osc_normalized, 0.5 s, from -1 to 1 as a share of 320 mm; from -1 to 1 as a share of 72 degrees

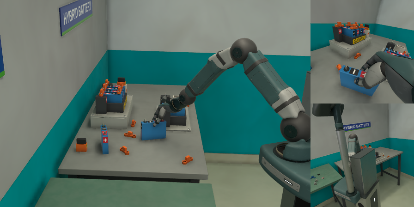R 391 -580 85, 53 -8 -84, -15 -99 0, 10, tips 16 29 125, 16 63 125, 7 44 63. Base. Camera 969 975 798, -33 -88 -35, -94 34 3

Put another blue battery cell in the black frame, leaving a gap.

[0.085, -0.111, 0.155, 0.011, 0.022, 0.018, 1.00, -0.003, 0.004, -0.003, 0.000, -0.004, -0.003, 0.000, 0.000, 0.000, 0.000, 0.000, 0.000]
